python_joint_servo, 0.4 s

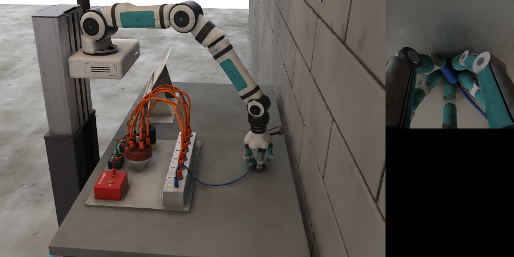R joints 14 76 67 11 36 97, 686 -126 6, 6 10 -99, -49 -87 -11, 24, tips 0 -22 146, 18 -6 147, 12 16 146, -11 15 146, -18 -6 147. Torso joints 867. Base. Camera 569 -1590 832, -8 90 -42, 100 10 0
arm.servo_j([0.242, 1.320, 1.166, 0.185, 0.631, 1.691])
arm.gripper.move(0.024)
arm.move_thumb(0.000, -0.022, 0.146)
arm.move_index(0.018, -0.006, 0.147)
arm.move_middle(0.012, 0.016, 0.146)
arm.move_ring(-0.011, 0.015, 0.146)
arm.move_little(-0.018, -0.006, 0.147)
torso.move(0.867)
base.move(0.000, 0.000, 0.000)

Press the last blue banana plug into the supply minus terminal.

arm.servo_j([0.352, 1.329, 1.207, 0.648, 0.651, 1.200])
arm.gripper.move(0.026)
arm.move_index(0.010, -0.003, 0.147)
arm.move_middle(0.013, 0.017, 0.146)
arm.move_ring(-0.011, 0.015, 0.147)
arm.move_little(-0.011, -0.003, 0.147)
